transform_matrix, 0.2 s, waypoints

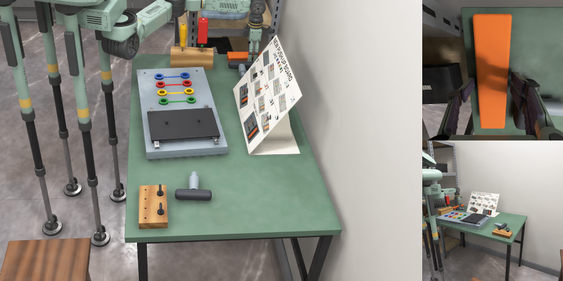R 707 425 29, 0 0 -100, 25 -97 0, 72. Base. Camera 786 -1621 1197, -9 76 -64, 98 16 6
matrix: 0.967 0.255 -0.004 0.707 0.255 -0.967 0.001 0.425 -0.004 -0.002 -1.000 0.029; gripper: 0.072
base: 0.000 0.000 0.000

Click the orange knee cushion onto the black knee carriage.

matrix: 0.967 0.255 -0.004 0.707 0.255 -0.967 0.001 0.425 -0.003 -0.002 -1.000 0.023
